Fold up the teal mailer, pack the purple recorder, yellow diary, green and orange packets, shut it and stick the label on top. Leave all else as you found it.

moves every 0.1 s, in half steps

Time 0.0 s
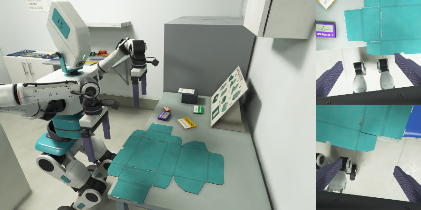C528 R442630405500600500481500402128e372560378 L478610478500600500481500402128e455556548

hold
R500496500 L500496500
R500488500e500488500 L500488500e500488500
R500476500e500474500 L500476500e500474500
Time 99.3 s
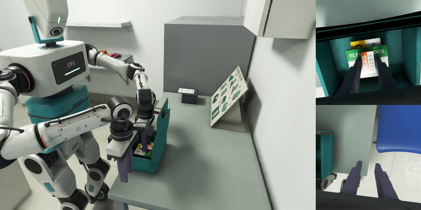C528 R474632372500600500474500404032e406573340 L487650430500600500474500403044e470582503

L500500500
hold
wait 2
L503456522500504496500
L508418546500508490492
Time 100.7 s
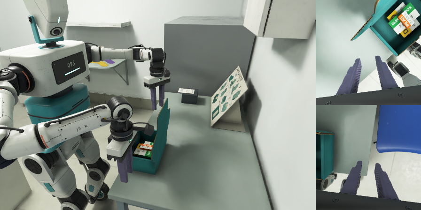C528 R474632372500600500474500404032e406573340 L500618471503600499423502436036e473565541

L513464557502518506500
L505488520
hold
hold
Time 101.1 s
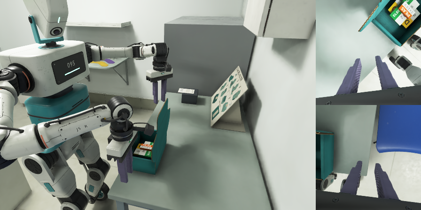C528 R474632372500600500474500404032e406573340 L502613478500600500418500443036e472563545

B499500500
B491500500
B478500500
B468500500
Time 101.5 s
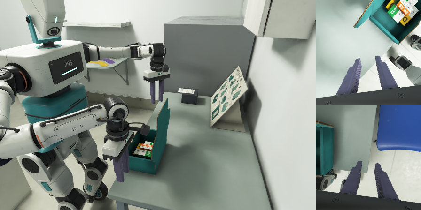C528 R468632374500600500474500404032e402573342 L497613480499600500418500443036e468563546

B470500500
B483500500
hold
hold
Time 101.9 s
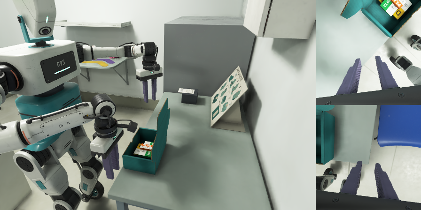C528 R462632375500600500474500404032e393573344 L490613481500600500418500443036e460563548

hold
hold
hold
hold
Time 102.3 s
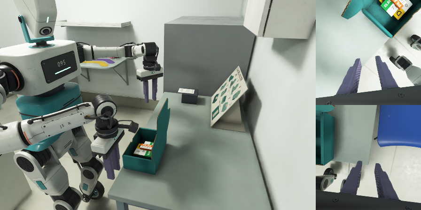C528 R462632375500600500474500404032e394573344 L490613481500600500418500443036e460563548

hold
hold
R522460505500476498504e500500502 L521470477498522500500e507472474
R544422510500452496500e535468518 L542444454498546498500e513448447
R552420511500442494500e541456522 L547444446498556496500e509454440
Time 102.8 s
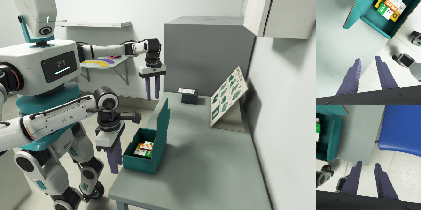C528 R466624376502600501491501400032e398570346 L495607476500600499410500457036e462558542

R548434508498440494500e533462520 L544462452498558496500
R546444510498440492500 L546472452498558498500
R546448510498440492500 L548480452500558498500
R541454512496440494500 L552498451502556498500
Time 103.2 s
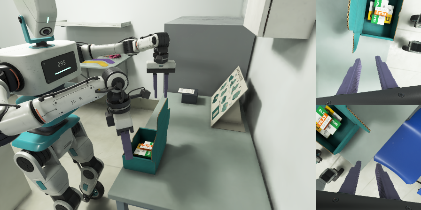C528 R476610379506600502536500407036e405563350 L505600466500600498400500499036e463552527

R539460516496442496500 L552514453504552500500
R541464520496442498500 L536516468502534500500
R543466524494440500500
R543470530494440504500 L504502500500502496500
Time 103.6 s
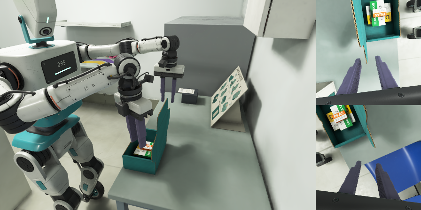C528 R485602383507600502573497431036e413558358 L512602459499600500403499525036e462551512

R540478536494440506500 L502500502
R540500540494440506500
R540518544496444506500
R526518531498464504500
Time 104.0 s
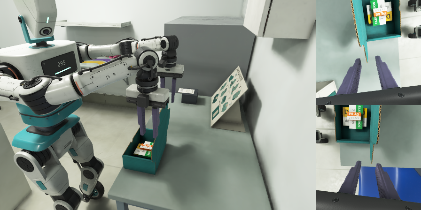C528 R494601392500600501595500469036e423554374 L512602459500600500403500525036e462551513

R509508510498486500500
hold
hold
R504522500502500502500 L504522500500500504500
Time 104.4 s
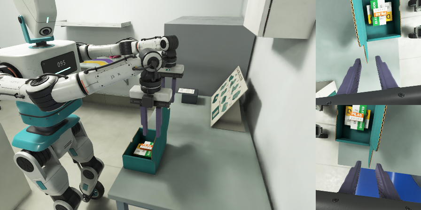C528 R495602393500600500597500475036e424554376 L512602459500600500403500525036e462551513

R506546500502500506500 L506548500502500506500
R506570498 L504572498
R502576500e496534490 L500576498e504534510
R498552500 L498550500
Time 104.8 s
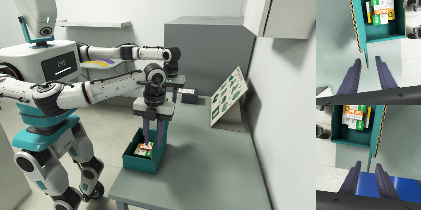C528 R496616393497600500597503476036e425560377 L513616459497600501403497525036e462558511

hold
hold
R500498500500500500464 L500498500500500500464
hold
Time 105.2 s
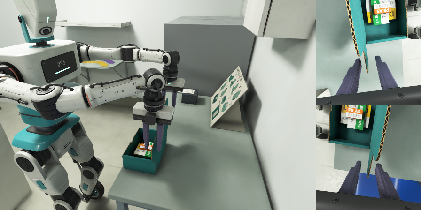C528 R496618393498600500597502475036e425561376 L513618459498600501403497525036e462558512

L500500500
hold
hold
hold
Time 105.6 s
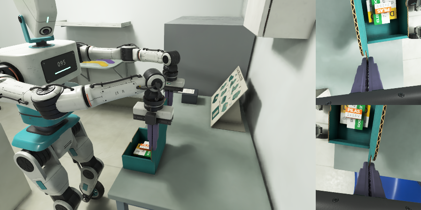C528 R496618393498600500597502475002e425561376 L513618459498600501403497525003e462558512

L500500500
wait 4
L500500502
hold
hold
R490500504500526498500 L488500503498474498500
R480500509498550494500 L478500505498448496500
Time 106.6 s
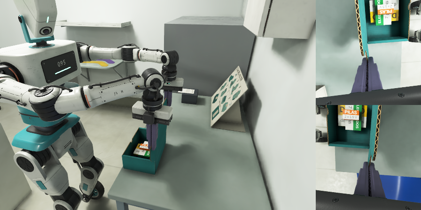C528 R495618393499600500593501463002e424561375 L511618460499600501401499512002e463559514

R477500511498560496500 L474500503498438496500
R479500511500564500500 L476500499498436500500
R481500513502566500500e489504483 L476500495498436500500
R481502517502566498500e487506481 L476500493498436498500e503500518
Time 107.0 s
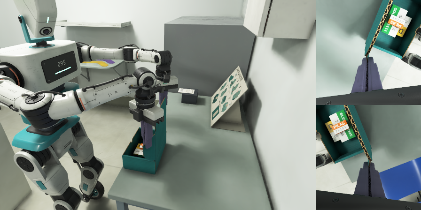C528 R490618396501600499566499425002e421563369 L506618459502600500406502465002e463561521

R483502519500566496500e493506488 L474502491496434498500e503500518
R485502521500566496500 L477502489496434498500
R487502521502566496500 L479502487496436498500
R489502521502564496500 L481502485496436498500
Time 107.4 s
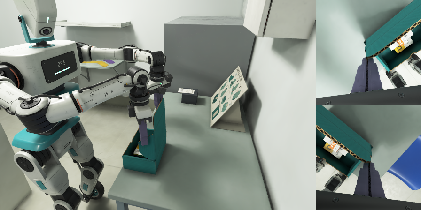C528 R487618401505600498522497403002e419565366 L501618457505600499433503425002e463561523

R491502522502562494500 L481502483494436496500
R493504524502562490500 L483504483492438494500
R491506524503558486500 L483506485491442490500
R489510521503552480500 L481508487489448485500e499506524
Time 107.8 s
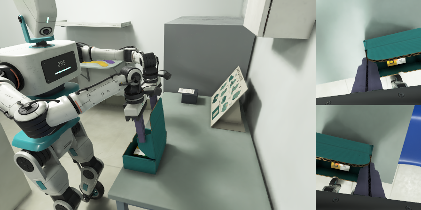C528 R485619406513599496478499402002e418568365 L497619453513599497473500404002e463564525

R479518517500534468500 L474518497487466471500e498512546
R469526511492516456500 L468526504486484457500e497516556
R464536506486504449500e445536447 L463536510486496449500e495528558
R466540504485498447500e446534457 L467540512489502445500
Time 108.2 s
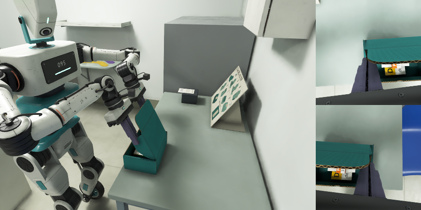C528 R479625408546588488469503405002e408575355 L491625454546588488482497402002e463567536

R470544503483498445500e451546472 L471544513489502445500
R472550503483498445500e459558484 L473550511489502445500
R482548501483498447500 L482548509489502445500
R486544499484498453520 L488544507490502451520
